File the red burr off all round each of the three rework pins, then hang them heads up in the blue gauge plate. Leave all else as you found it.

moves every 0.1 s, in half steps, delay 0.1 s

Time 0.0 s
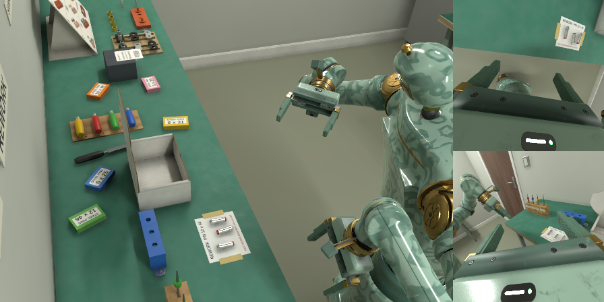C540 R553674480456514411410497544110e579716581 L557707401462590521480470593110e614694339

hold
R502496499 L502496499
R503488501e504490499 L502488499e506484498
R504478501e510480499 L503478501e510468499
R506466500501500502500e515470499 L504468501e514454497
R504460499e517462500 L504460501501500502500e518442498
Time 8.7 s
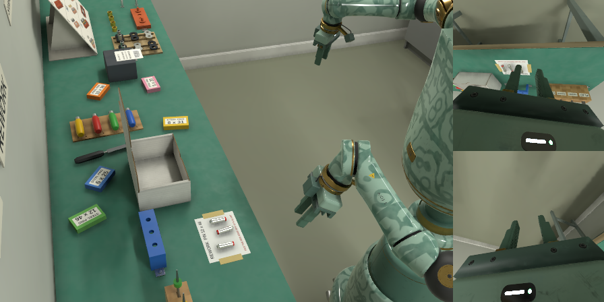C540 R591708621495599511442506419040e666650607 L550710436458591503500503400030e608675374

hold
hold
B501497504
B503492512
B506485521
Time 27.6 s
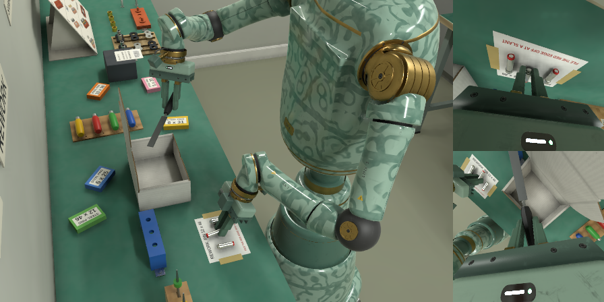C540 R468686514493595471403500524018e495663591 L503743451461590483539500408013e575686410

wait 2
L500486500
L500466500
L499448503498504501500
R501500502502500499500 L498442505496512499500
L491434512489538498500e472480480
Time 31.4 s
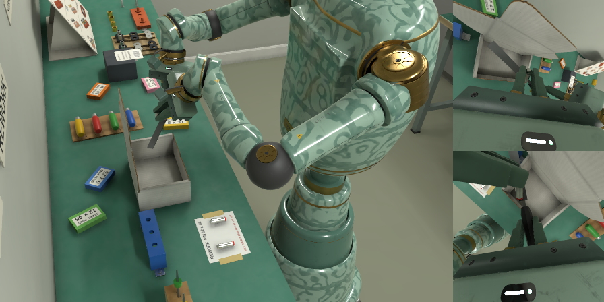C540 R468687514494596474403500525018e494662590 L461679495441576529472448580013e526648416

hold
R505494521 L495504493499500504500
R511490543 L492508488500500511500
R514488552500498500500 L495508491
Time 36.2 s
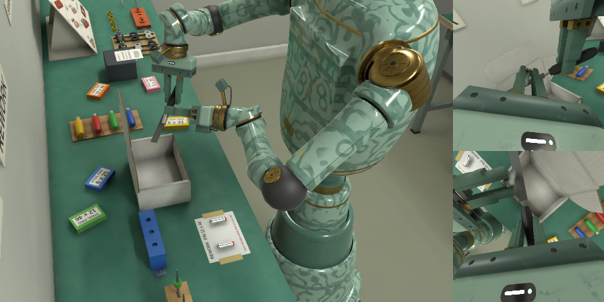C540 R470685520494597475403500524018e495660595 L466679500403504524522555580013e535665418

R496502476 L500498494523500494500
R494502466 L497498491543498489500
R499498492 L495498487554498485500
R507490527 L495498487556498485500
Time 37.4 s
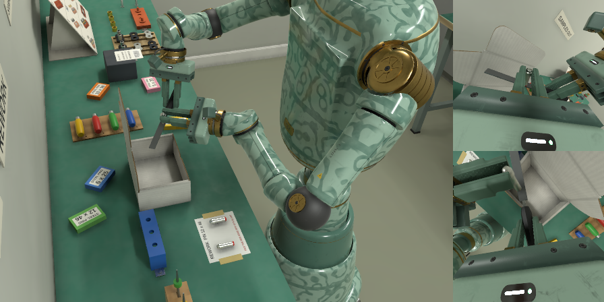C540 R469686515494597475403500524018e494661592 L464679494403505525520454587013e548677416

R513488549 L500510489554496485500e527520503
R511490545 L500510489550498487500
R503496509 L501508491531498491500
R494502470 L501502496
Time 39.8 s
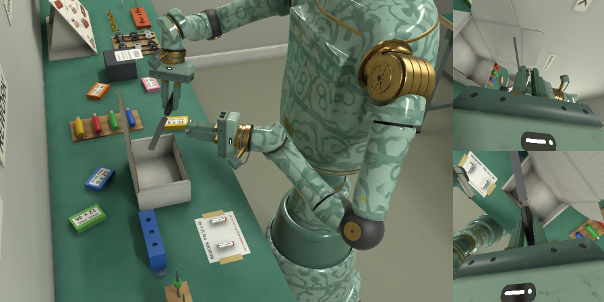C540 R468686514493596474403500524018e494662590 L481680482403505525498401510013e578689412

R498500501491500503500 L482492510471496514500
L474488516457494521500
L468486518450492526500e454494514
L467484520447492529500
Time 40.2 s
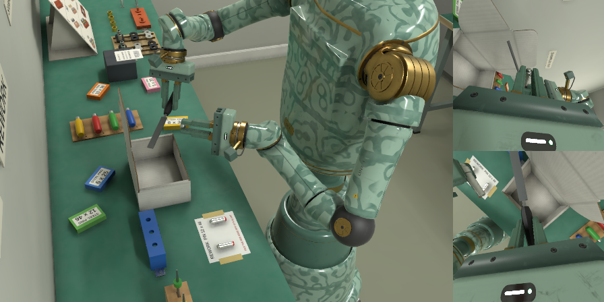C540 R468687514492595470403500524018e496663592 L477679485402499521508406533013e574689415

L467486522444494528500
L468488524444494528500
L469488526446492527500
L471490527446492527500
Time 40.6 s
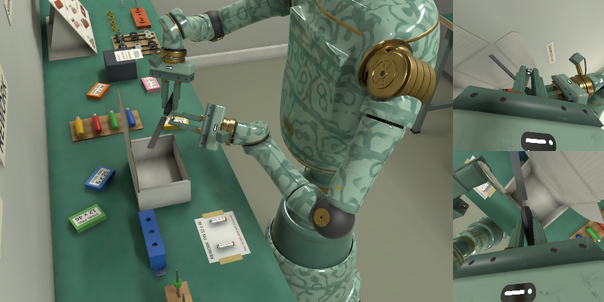C540 R468687514492595470403500524018e496663592 L469676489403486519523430568013e563687418

L475496526452492525500
L481504517469496515500
R501498504 L489512510
R507494521 L495510504
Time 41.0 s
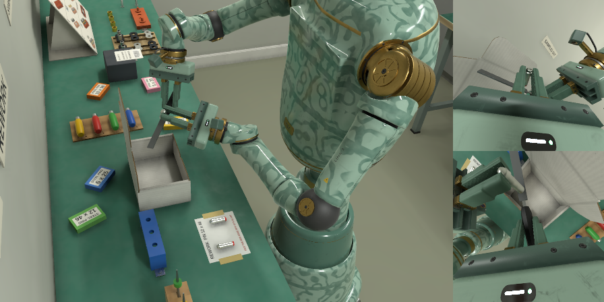C540 R468687514492595470403500524018e496663592 L464676494404478520528456585013e556685422

R512492540e515498537 L501508502
R511490551 L503506501
R511492545
R503498508 L500500500
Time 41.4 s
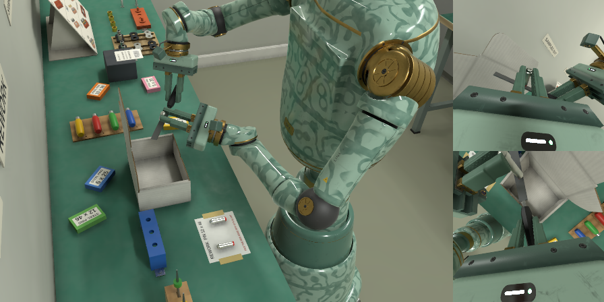C540 R470685522492595470403499524018e498663598 L464678494404478520528455585013e556685423

R495504474
R494504470
hold
hold
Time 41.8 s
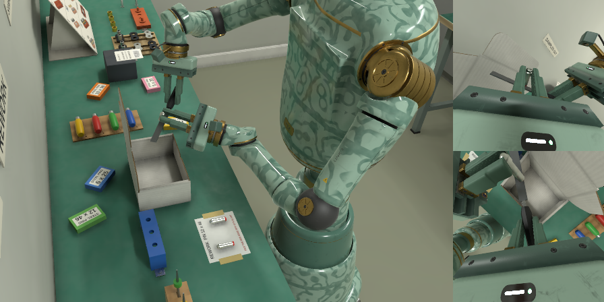C540 R469686519492595470403500524018e497663597 L464678494404478520528455585013e556685423

hold
hold
hold
hold
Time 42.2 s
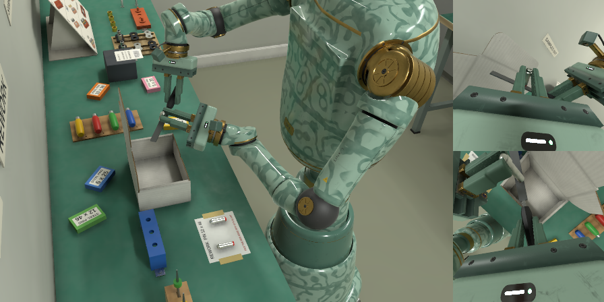C540 R470686519492595470403500524018e498663597 L464678494404478520528455585013e556685423

R500500500
hold
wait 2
R497502480 L502500499
R493504467 L503502501
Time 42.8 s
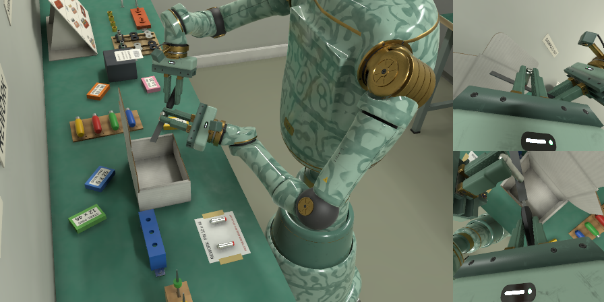C540 R469686519492595470403500524018e497663597 L464678494404478520528455585013e556685423

R498500488
R506494523 L500502500
R508492529498500501500
hold
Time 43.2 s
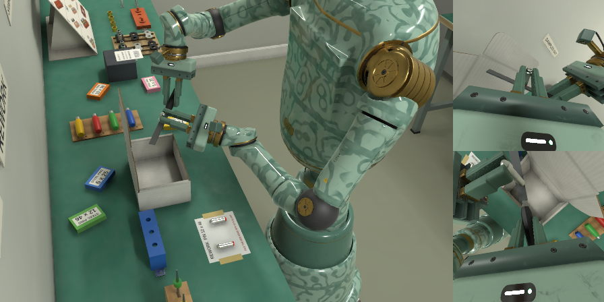C540 R469686518492595470403499524018e497663595 L464679494404478520528455585013e556686423

hold
R499498498
R501496504
R506492523
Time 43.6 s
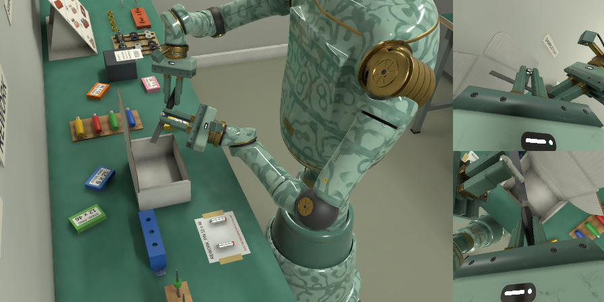C540 R469686519492595470403500524018e497662597 L464679494404478520528455585013e556686423

R509490533 L501500502496500501500
R503496508 L502500506480496505500
R495502472e494514470 L503498508462490507500
R489506451 L503498509454488508500
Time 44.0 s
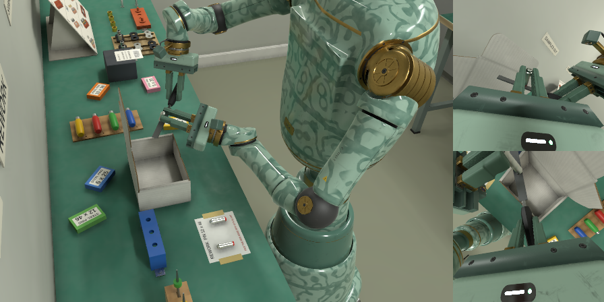C540 R470685522492595470403500524018e499661600 L464678495405477520527464589013e555685423

R490506453 L503498509452490508500e480488496
R499498490 L505498513453490510500e478486497
R507490527 L505498513451490511500
R513488549 L505500513452490508500
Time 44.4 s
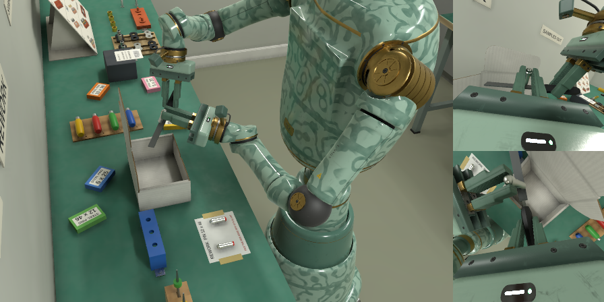C540 R469686516492595470403500524018e496664593 L464678497405477520521499598013e551683423

R514490546 L506502511456490507500
R503496509 L504502505472492505500
R493500475
R494502470 L499496498498500501500
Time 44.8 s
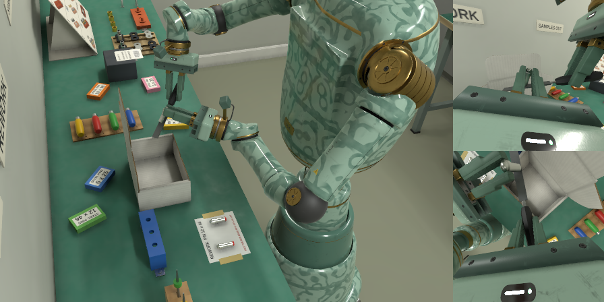C540 R470685522492595470403500524018e499662600 L465678499404478520514525596013e549682424

L501490497502502499500
R501498497 L503482497509502497500
R501500497 L506478492520504495500
R500500494 L509480482538508493500
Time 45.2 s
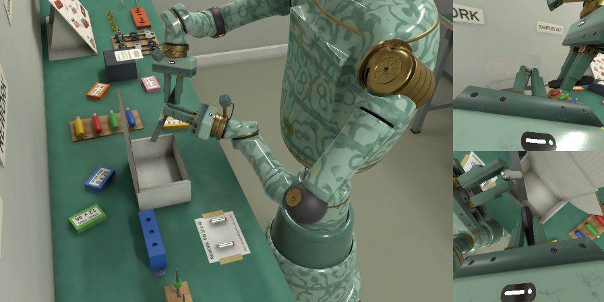C540 R469686519492595469403500524018e497663597 L465676498404478520515521597013e549681423

R500500494 L514484474554512490500
R500500494 L518490473562514489500
R501500496 L521496474562514489500
R499500496 L519502474562514489500e535510484
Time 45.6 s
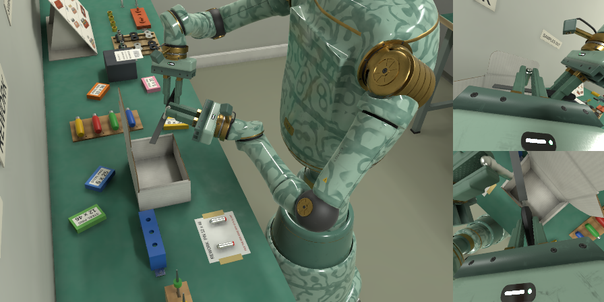C540 R469686517492595470403500524018e497663595 L468673493404478520524482595013e555683420

R498500494 L519504474562514489500
R500500494 L519506476562514489500
R500500494 L520510478564514488500
R501498496 L519512481563514487500
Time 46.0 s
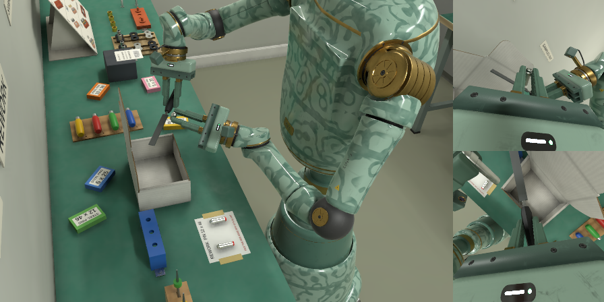C540 R469686516492595470403500524018e497663594 L472675488405478520530440574013e562686417

R498498494 L519512481561514487500
R498500494 L517514483562514489500
R500500494 L518514485560514490500e530508496
R501500496 L518514490554512490500
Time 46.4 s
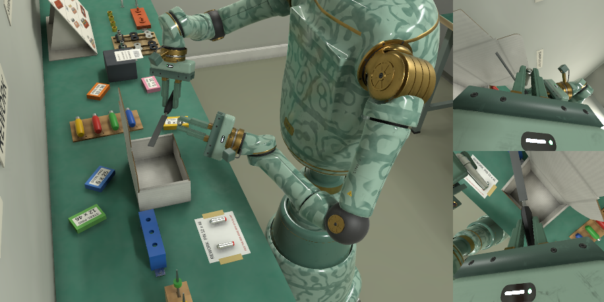C540 R468686515492595470403500524018e496663593 L476678484405478520528412537013e571689416

R501500496 L514512491545510491500
R501500496 L511510494538508493500
R501500496 L509508497528508495500
R499500496 L506502498514504497500
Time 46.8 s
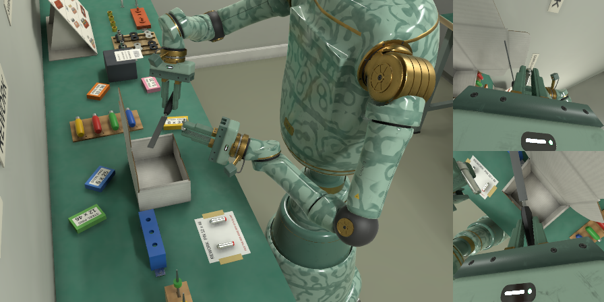C540 R468687514492595470403500524018e496664592 L479680483405478520524403506013e576690416

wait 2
L500500500500500500500
hold
L499502498498498501500
L496512482482492498500
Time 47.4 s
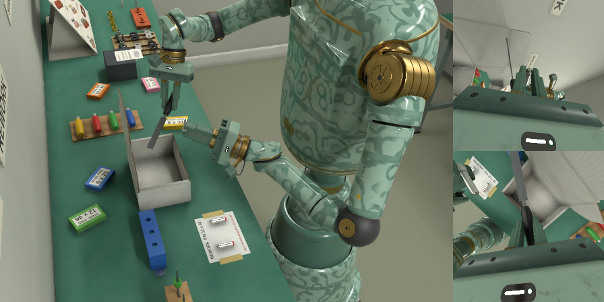C540 R468687514492595470403500524018e496664592 L479680482405478520523403502013e577690416

L490524465463484496500
L483538446441478495500
L478548436427476491500e489480468
L476552430421476487500e486476465
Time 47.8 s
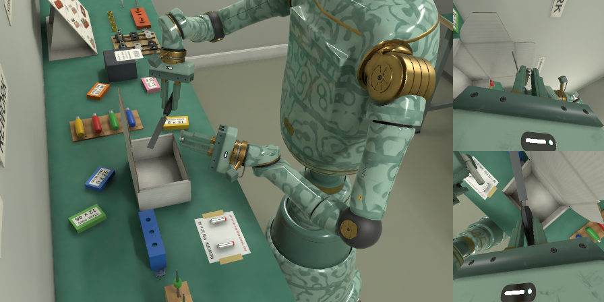C540 R468687514492595469403500524018e496664592 L477685476402484515520406528013e577689413

L477554428419476486500e485476469
L479554427416480483500e483474470
L478554425417482480500e479474471
L477556428418486478500
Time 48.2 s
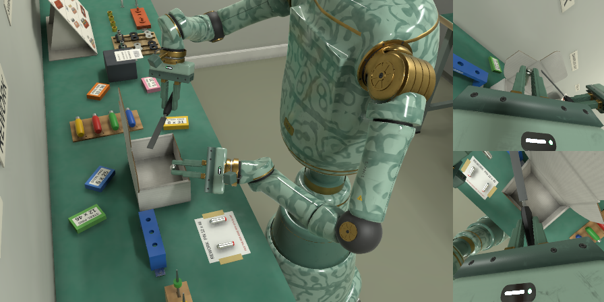C540 R468687514492595470403500524018e496664592 L472696461400499504503438578013e574683406

L476556430420490477500
L473558442433494479500
L474558456454496484500
L476550474476498491500
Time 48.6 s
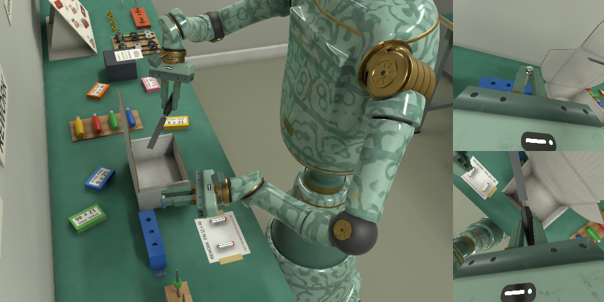C540 R468687514492595470403500524018e496664592 L466708446401513492491489599013e569679402

L483536487
L490520497
hold
hold
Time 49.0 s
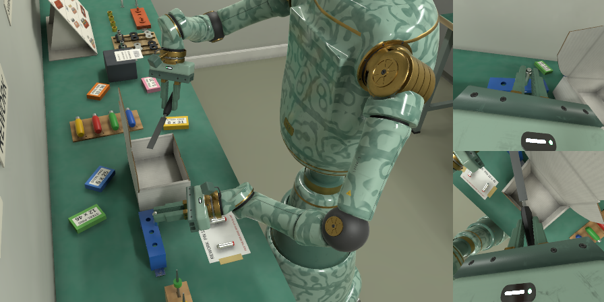C540 R468687514492595470403500524018e496664592 L462717442402515490490500599013e566679404

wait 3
L499500496
L497504492
L497506491
L497506491
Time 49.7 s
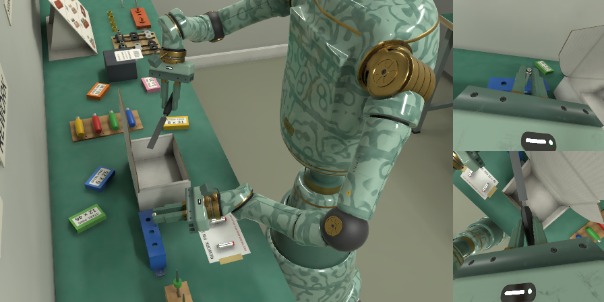C540 R468687514492595470403500524018e496664592 L462717441402516490489499599013e566679404

L495504491498500501500
L494504494
L495506498
L494508500
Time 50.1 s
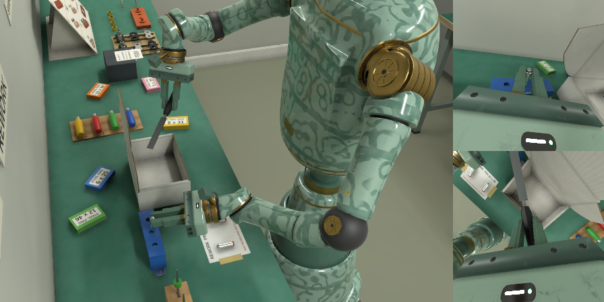C540 R468687514492595470403500524018e496664592 L461718440402515490490500599013e565679404

L492508503
L492508501
L496508499
L500510500
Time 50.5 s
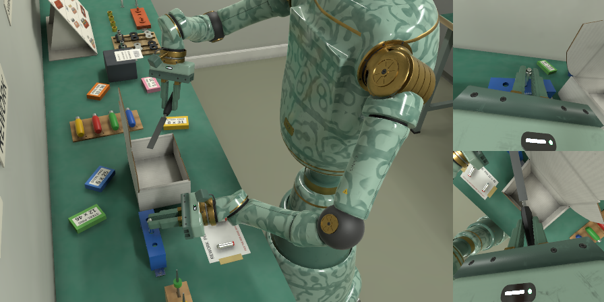C540 R468687514492595470403500524018e496664592 L459720440402515490489500599013e564680406

L503512501
L500512500
L500510500
R503498501 L500510500
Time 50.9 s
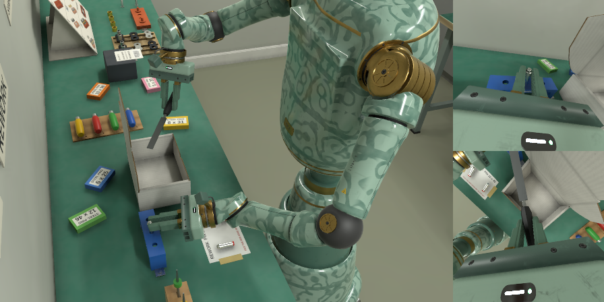C540 R468687514492595470403500524018e496664592 L459723440402515490489500599013e564680407

L501510502
L500508500
L500510500
L500510500500500500510
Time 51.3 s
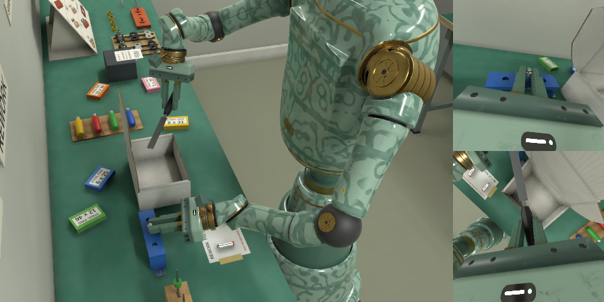C540 R468687514492595470403500524018e496664592 L459725440402515490489500599013e563681408

L500508500
hold
hold
hold
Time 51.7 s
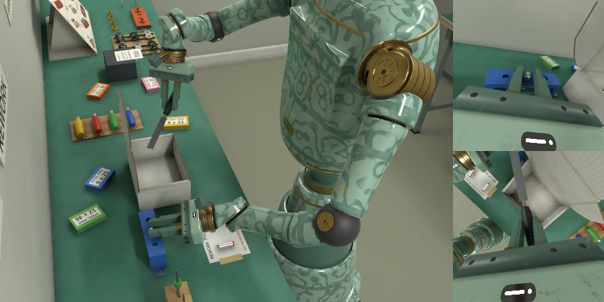C540 R468687514492595470403500524018e496664592 L459727440402515490489500599023e563682409

hold
L508490499
L515482501
L523478500501500496500
L530478500504498486500e517482469
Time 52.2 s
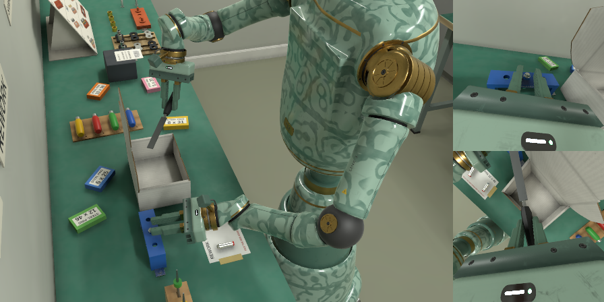C540 R468687514492595470403500524018e496664592 L461724440402516490489500599023e564681407

L537482498507496466500e512470456
L545488497511494445500e504458450
L552494499514494436500e494452453
L557498499516496431500
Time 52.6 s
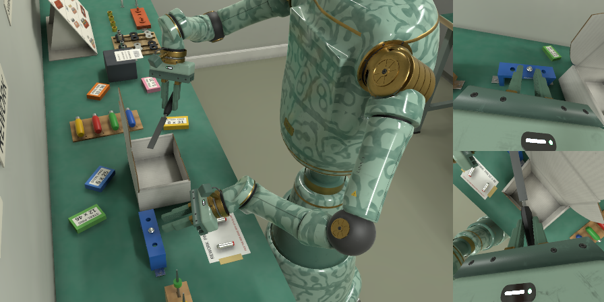C540 R468687514492595470403500524018e496664592 L469721439410543488486497599023e567676399

L561502500515496429500
L563502499514496430503
L565502499514494431500
L567502498514494431500
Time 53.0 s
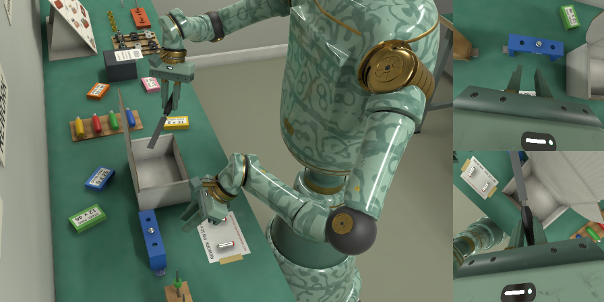C540 R468687514492595470403500524018e496664592 L482721439441581493481495598026e564666392

L569506497514494430500
L567514498514494430500
L559524499514494430500
L552532499514494430503
